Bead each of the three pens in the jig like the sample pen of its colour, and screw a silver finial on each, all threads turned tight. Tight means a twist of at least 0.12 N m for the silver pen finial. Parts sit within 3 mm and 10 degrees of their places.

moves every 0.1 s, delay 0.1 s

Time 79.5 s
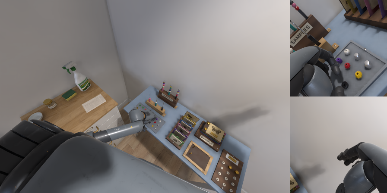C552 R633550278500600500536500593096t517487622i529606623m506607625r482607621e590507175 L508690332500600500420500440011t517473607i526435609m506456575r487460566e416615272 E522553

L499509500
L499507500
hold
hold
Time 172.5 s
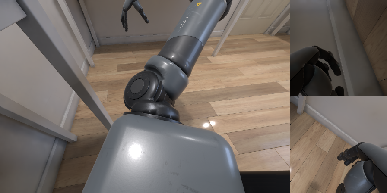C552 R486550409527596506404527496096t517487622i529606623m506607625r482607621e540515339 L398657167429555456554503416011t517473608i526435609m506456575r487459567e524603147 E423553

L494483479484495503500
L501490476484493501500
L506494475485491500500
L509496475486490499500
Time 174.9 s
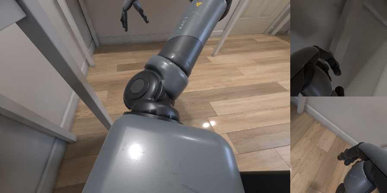C552 R486550409527596506404527496096t517487622i529606623m506607625r482607621e540515339 L427601112514461409589465528011t517473608i526435609m506456575r487459567e527606159 E423553

hold
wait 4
L500501499
hold
hold
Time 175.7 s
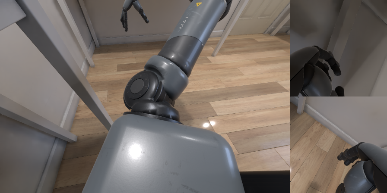C552 R486550409527596506404527496096t517487622i529606623m506607625r482607621e540515339 L427601112514461409589466529011t517473608i526435609m506456575r487459567e527606159 E423553

hold
L506486494496494503500
L511473489492489506500e490504492
L514469488491487507500e488504490
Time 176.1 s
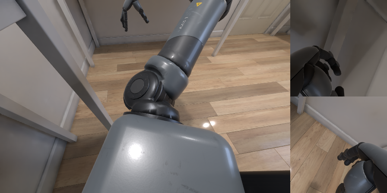C552 R486550409527596506404527496096t517487622i529606623m506607625r482607621e540515339 L430596110523456413588471538011t517473608i526435609m506456575r487459567e525607157 E423553

L515470489492487507500e488506495
L515470490493486508500e487509499
L514471490493487508500
L513472490494487509500
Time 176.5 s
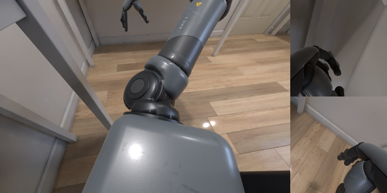C552 R486550409527596506404527496096t517487622i529606623m506607625r482607621e540515339 L437582106544451425581486557011t517473608i526435609m506456575r487459567e520610156 E423553

L512472490495488511500
L509473490497489512500
L508474489499490513500
L507478488501491514500
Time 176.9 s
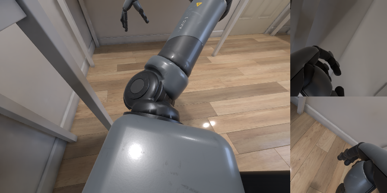C552 R486550409527596506404527496096t517487622i529606623m506607625r482607621e540515339 L442571102565458437571503570011t517473608i526435609m506456575r487459567e509615155 E423553

L506481487502492515500
L506486488504493515500
L506490489506494514500
L506494489507496514500
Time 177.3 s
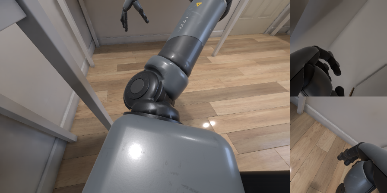C552 R486550409527596506404527496096t517487622i529606623m506607625r482607621e540515339 L446565097579477443561513578011t517473608i526435609m506456575r487459567e496619154 E423553

L505497488507497515500
L503500489508498515500e476502499
L501502490508499514500
L500503491508500515500
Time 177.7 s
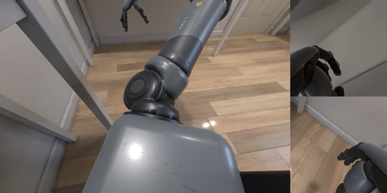C552 R486550409527596506404527496096t517487622i529606623m506607625r482607621e540515339 L447566092583502445554516582011t517473608i526435609m506456575r487459567e485620154 E423553

L499504491508502515500
L498505492507503515500
L497506492507503515500
L496507492507503515500
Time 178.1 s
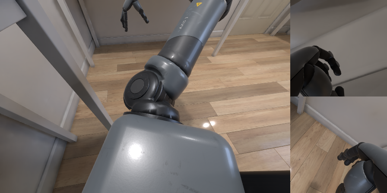C552 R486550409527596506404527496096t517487622i529606623m506607625r482607621e540515339 L446569088578527444553519583011t517473608i526435609m506456575r487459567e477621156 E423553

L495507492507503515500
L495508493507503515500
L495510493507503515500
L495511493507503515500
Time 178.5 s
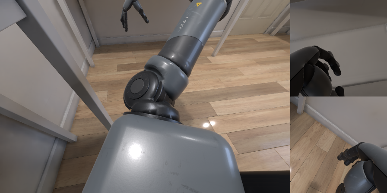C552 R486550409527596506404527496096t517487622i529606623m506607625r482607621e540515339 L444573085567550445552522583011t517473608i526435609m506456575r487459567e469621159 E423553

L495512494508503515500e490500504
L495515494508502515500e495500501
L496517494509502514500e495500503
L496520493510501514500e493500507
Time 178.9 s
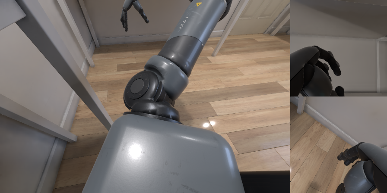C552 R486550409527596506404527496096t517487622i529606623m506607625r482607621e540515339 L441580082552570450549523584011t517473608i526435609m506456575r487459567e466621161 E423553

L496522493510500513500
L497527493511500512500
L498528493511499511500
L499518496507499506500
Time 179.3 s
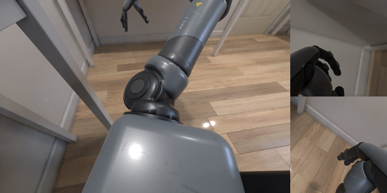C552 R486550409527596506404527496096t517487622i529606623m506607625r482607621e540515339 L439592080538585463545518588011t517473608i526435609m506456575r487459567e463621165 E423553

L499506499503500502500
hold
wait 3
L501500499
hold
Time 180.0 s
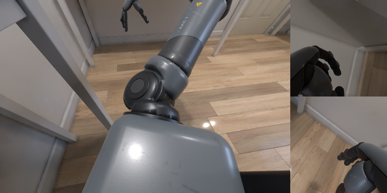C552 R486550409527596506404527496096t517487622i529606623m506607625r482607621e540515339 L439594079536587466545516588011t517473608i526435609m506456575r487459567e462621165 E423553

hold
L500499500
hold
hold
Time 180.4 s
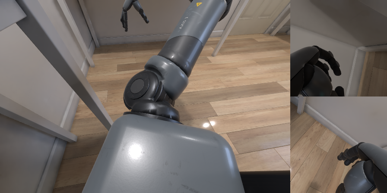C552 R486550409527596506404527496096t517487622i529606623m506607625r482607621e540515339 L439593079536587466545516588011t517473608i526435609m506456575r487459567e462621165 E423553

L503518495506497501500
L506535490511495503500
L507543490513494503500
L506542493513494503500
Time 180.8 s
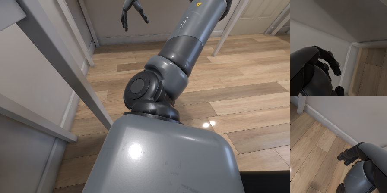C552 R486550409527596506404527496096t517487622i529606623m506607625r482607621e540515339 L441606077535591480539505592011t517473608i526435609m506456575r487459567e462621166 E423553

L506542494513494504500
L506543495513494504500
L505543497513494504500
L504543498512493505500
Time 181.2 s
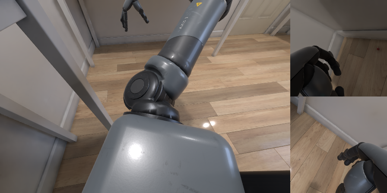C552 R486550409527596506404527496096t517487622i529606623m506607625r482607621e540515339 L444625075531595502530488595011t517473608i526435609m506456575r487459567e461621167 E423553

L502542498512493506500
L501541498512493506500
L499539496511492506500
L496538494510491507500
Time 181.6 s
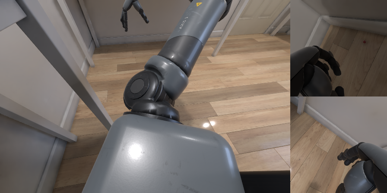C552 R486550409527596506404527496096t517487622i529606623m506607625r482607621e540515339 L444643075521595522521473594011t517473608i526435609m506456575r487459567e459620167 E423553

L492537491508491508500
L488535489507491509500
L484533484505491510500
L480531481502492510500
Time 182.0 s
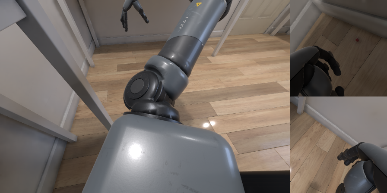C552 R486550409527596506404527496096t517487622i529606623m506607625r482607621e540515339 L438658070504594535512465593011t517473608i526435609m506456575r487459567e456618161 E423553

L477527479499493510500
L475524477497494510500
L475523475494495509500
L478522476492496508500
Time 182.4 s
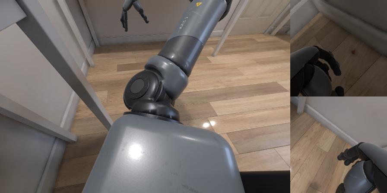C552 R486550409527596506404527496096t517487622i529606623m506607625r482607621e540515339 L427670060488594532508468595011t517473608i526435609m506456575r487459567e453615155 E423553

L487513485
L496504494
L499499498498500500500
hold
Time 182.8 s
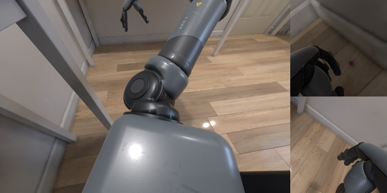C552 R486550409527596506404527496096t517487622i529606623m506607625r482607621e540515339 L424673056484595528507473596011t517473608i526435609m506456575r487459567e453614153 E423553

L499501499
L495507494498500502500
L490513488495500505500
L488516485494500506500
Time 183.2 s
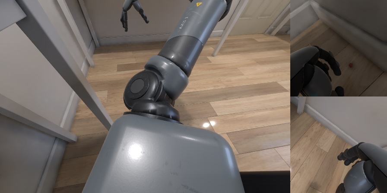C552 R486550409527596506404527496096t517487622i529606623m506607625r482607621e540515339 L421676054481595524508477597011t517473608i526435609m506456575r487459567e454613151 E423553

L487517485495500506500
L487517484495500505500
L487517484494500505500
L487517484494500506500
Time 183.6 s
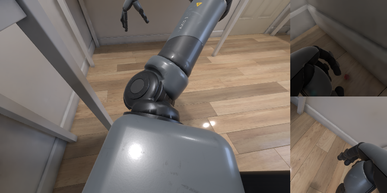C552 R486550409527596506404527496096t517487622i529606623m506607625r482607621e540515339 L415684047473595517510485598011t517473608i526435609m506456575r487459567e454610144 E423553

L488516486495500506500
L493509492
L498503497498499501500
hold
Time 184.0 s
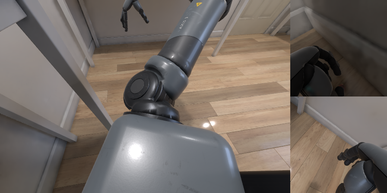C552 R486550409527596506404527496096t517487622i529606623m506607625r482607621e540515339 L412688042468594512510490599011t517473608i526435609m506456575r487459567e454606139 E423553

hold
hold
R500504500e500504500 L500503500e499504500
R500509500e500509500 L500508500e499508500
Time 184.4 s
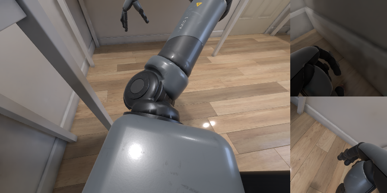C552 R486550409527596506404527496096t517487622i529606623m506607625r482607621e540515339 L412688042468594512510491599011t517473608i526435609m506456575r487459567e453606139 E423553

R500510500e500510500 L500510500e500510500
Re500506500 Le500506500
hold
hold
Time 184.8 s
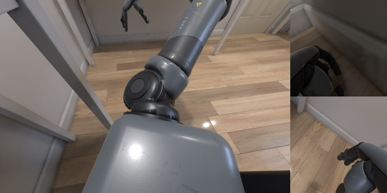C552 R486550409527596506404527496096t517487622i529606623m506607625r482607621e540515339 L412688042468594512510491599011t517473608i526435609m506456575r487459567e453606139 E423553

hold
hold
L500504502
L500507503
L500508502
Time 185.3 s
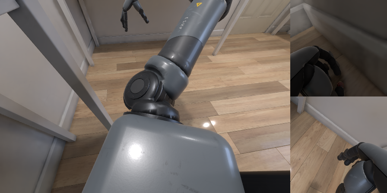C552 R486550409527596506404527496096t517487622i529606623m506607625r482607621e540515339 L412690043468594512510491599011t517473608i526435609m506456575r487459567e453606139 E423553

L500506501
L500504500
L500504500
hold
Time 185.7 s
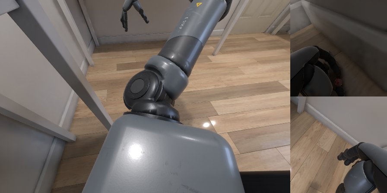C552 R486550409527596506404527496096t517487622i529606623m506607625r482607621e540515339 L412692043468594512510491599011t517473608i526436609m506456575r487459567e453605137 E423553

L500502501
Li500499501
Lt500499500i500498501
Lt500497500i500502500
Lt500495500i499504500
hold
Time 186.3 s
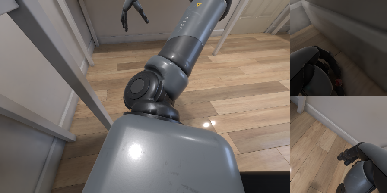C552 R486550409527596506404527496096t517487622i529606623m506607625r482607621e540515339 L412691043468594512510491599009t517472607i525436609m506456575r487459567e453605137 E423553

Li500505500
Lt500498500i500505500
Lt500498500i500505500
Lt500502500i500500499
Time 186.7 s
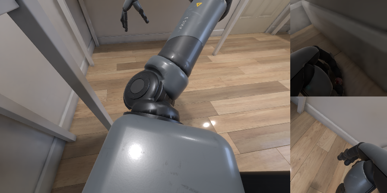C552 R486550409527596506404527496096t517487622i529606623m506607625r482607621e540515339 L412691043468594512510491599004t517469607i525442609m506456575r487459567e453605137 E423553

Lt500499499i500501499m500500498r500500498
Li500501499m500500497r500500497
L500498501t500498500i500502500m500500497r500500497
L500494501i500503500m500500497r500500497
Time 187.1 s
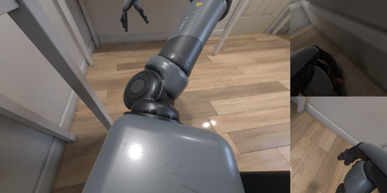C552 R486550409527596506404527496096t517487622i529606623m506607625r482607621e540515339 L412692043468594512510491599004t517469607i525442608m506456573r487459565e453605138 E423553

L500490500m500500497r500500497
L500489500t501497499m500500497
L500493500
hold
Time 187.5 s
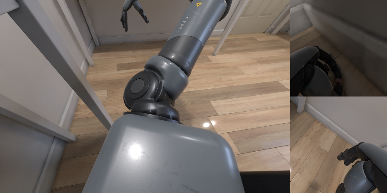C552 R486550409527596506404527496096t517487622i529606623m506607625r482607621e540515339 L412688043468594512510491599003t517469607i525443609m506456569r487459561e453607141 E423553

hold
L509493510505501495500
L519486522510501490500
L524481528512500489500
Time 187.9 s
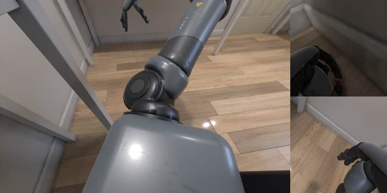C552 R486550409527596506404527496096t517487622i529606623m506607625r482607621e540515339 L415686047473595517510486598003t517469607i525443609m506456569r487459561e454610145 E423553

L525478529512500490500
L525474528511499492500
L525472527510499493500
L524470525508500493500i500503498e497506516
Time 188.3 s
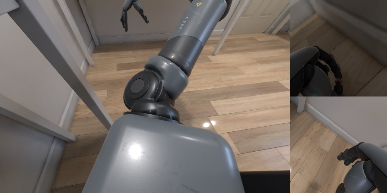C552 R486550409527596506404527496096t517487622i529606623m506607625r482607621e540515339 L426675059485594531506469595003t517469607i525443609m506456569r487459561e455615154 E423553

L522467523505501493500i500504498m500500499r500499499
L520464521502504494500
L518461518499506494500m500500499
L514458514495508493500r500500499
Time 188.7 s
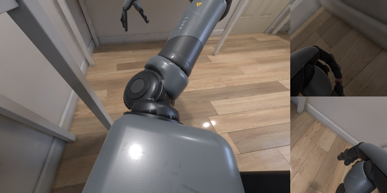C552 R486550409527596506404527496096t517487622i529606623m506607625r482607621e540515339 L435660069494593535506465593003t517469607i525444609m506456568r487458560e454618162 E423553

L511455512492509493500
L508454509490509493500
L505454507489509493500
L503454505488509493500
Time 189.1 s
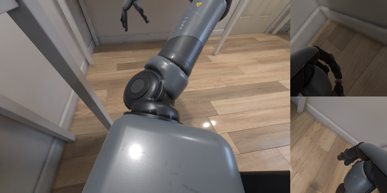C552 R486550409527596506404527496096t517487622i529606623m506607625r482607621e540515339 L440641073508597522515477596003t517469607i525444608m506456568r487459560e457619166 E423553

L502455504487508494500
L500455503487507494500
L499455503486506494500
L499456504486505494500
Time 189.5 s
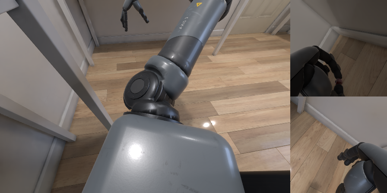C552 R486550409527596506404527496096t517487622i529606623m506607625r482607621e540515339 L441621074518598501525494597003t517469607i525444608m506456568r487459560e458620167 E423553

L499457505486505494500
L499458506486504494500
L499458507486504493500
L499460508486503492500
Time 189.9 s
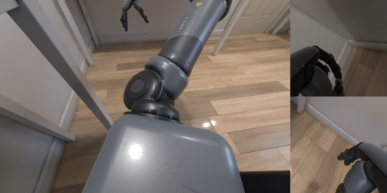C552 R486550409527596506404527496096t517487622i529606623m506607625r482607621e540515339 L441602075527594478532513594003t517469607i525444608m506456568r487459560e460620166 E423553

L500463509486502492500
L501466509487501491500
L502468509487501489500
L503473509488500488500
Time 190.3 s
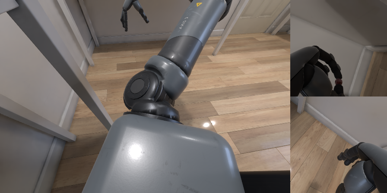C552 R486550409527596506404527496096t517487622i529606623m506607625r482607621e540515339 L441586079538583459537527589003t517469607i525444608m506456568r487459560e463621163 E423553

L503477509489498488500
L503481508490497487500
L504483507491496487500t500497499i500502499
L504485507492496487500
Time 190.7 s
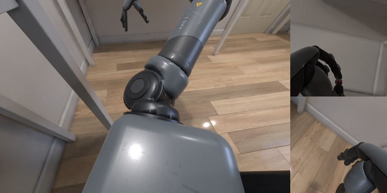C552 R486550409527596506404527496096t517487622i529606623m506607625r482607621e540515339 L443575082553566447541534585003t517469607i525444608m506456568r487459560e467621160 E423553

L504487507492496486500r500500501
L504489506491496486500m500500501
L504491506491496487500
L502495504495498492500
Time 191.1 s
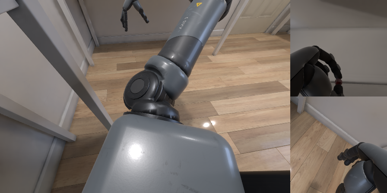C552 R486550409527596506404527496096t517487622i529606623m506607625r482607621e540515339 L445569085568547444543537582003t516469607i525443609m506456568r487459560e473621157 E423553

hold
hold
hold
hold
L502496502496499495500
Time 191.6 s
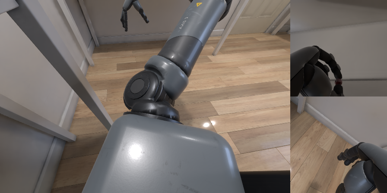C552 R486550409527596506404527496096t517487622i529606623m506607625r482607621e540515339 L446568085571542443544537582003t516469607i525443609m506456568r487458560e473621157 E423553

L504493505491497489500e521499494
L504492507489497486500
L502493508490498486500
L501495509490499486500
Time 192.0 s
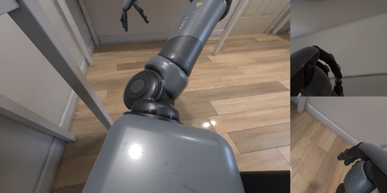C552 R486550409527596506404527496096t517487622i529606623m506607625r482607621e540515339 L447564088579520441548540578003t516469607i525443609m506456568r487458560e483621155 E423553

L500496509490499485500
L499497509490500485500
L497499510491501485500
L496502510491503486500
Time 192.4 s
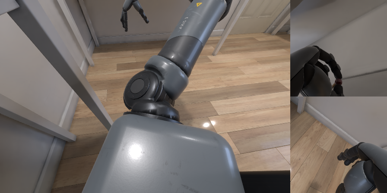C552 R486550409527596506404527496096t517487622i529606623m506607625r482607621e540515339 L447562092580493440558539572003t516469607i525443609m506456568r487458560e494619154 E423553

L495505510492504485500
L494508511493505485500e530491498
L493512511494505485500e530490498
L494516511496506484500
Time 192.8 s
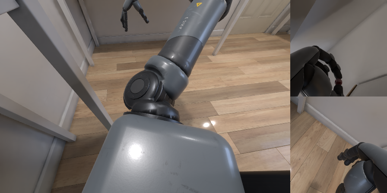C552 R486550409527596506404527496096t517487622i529606623m506607625r482607621e540515339 L444564097571469437571532563003t516469607i525443609m506456568r487458560e507616154 E423553

L494521512498507484500
L494526512500508485500
L494530512502508486500
L494532512503509487500e525485500
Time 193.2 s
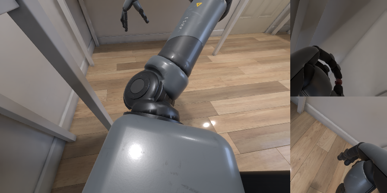C552 R486550409527596506404527496096t517487622i529606623m506607625r482607621e540515339 L441575102554454430583515554003t516469607i525443609m506456568r487458560e520611157 E423553

L492533511505511487500e523483495
L490533511507511488500e518485497
L488533511508512490500e513489500
L486534512509512492500e510492500
